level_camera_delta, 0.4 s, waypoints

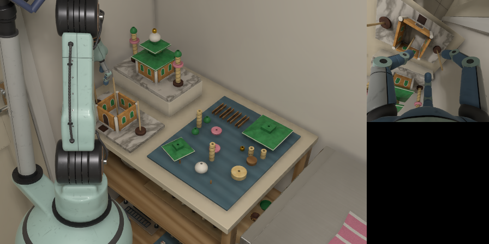R -300 982 1312, 1 100 4, -74 -2 67, 65, tips 0 -41 147, 35 20 147, -35 20 147. Base. Camera 1180, 0 67 74, 100 0 0

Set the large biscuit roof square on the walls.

R549467483498500503501t500500500i501500500m500500500 B500500500
